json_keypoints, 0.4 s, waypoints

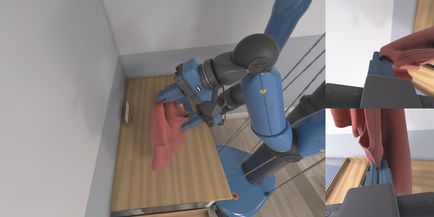R 482 33 353, 92 25 -31, 26 -97 0, 6. L 551 45 525, 79 -22 -57, -55 15 -82, 3. Base. Camera 563 336 815, -2 -65 -76, -99 11 -6
{"right": {"points": [371.8, 3.2, 390.7, 478.6, 45.2, 353.4, 485.3, 20.4, 353.3]}, "left": {"points": [456.1, 72.2, 593.9, 544.3, 47.0, 515.6, 556.9, 43.5, 534.4]}, "base": [0.0, 0.0, 0.000]}

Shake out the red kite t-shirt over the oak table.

{"right": {"points": [371.7, 3.3, 390.7, 478.8, 44.2, 353.4, 484.8, 21.7, 353.4]}, "left": {"points": [456.0, 72.3, 594.0, 544.6, 47.0, 516.3, 556.5, 43.6, 534.1]}}
